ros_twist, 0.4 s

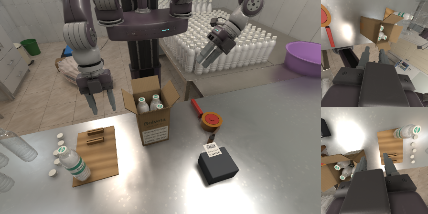R 545 -270 318, 22 1 -98, 0 -100 -1, 50. L 468 122 384, 0 -63 -77, -1 -77 63, 30. Base. Camera 952 -189 690, -68 19 -71, 28 96 -1

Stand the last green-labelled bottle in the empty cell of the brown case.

right_twist: {linear: {x: 0.074, y: -0.204, z: -0.063}, angular: {x: 0.00, y: -0.04, z: 0.00}}
right_gripper: {position: 0.050}
left_twist: {linear: {x: 0.001, y: -0.001, z: 0.000}, angular: {x: 0.00, y: 0.00, z: 0.00}}
left_gripper: {position: 0.030}
cmd_vel: {linear: {x: 0.000, y: 0.000}, angular: {z: 0.000}}
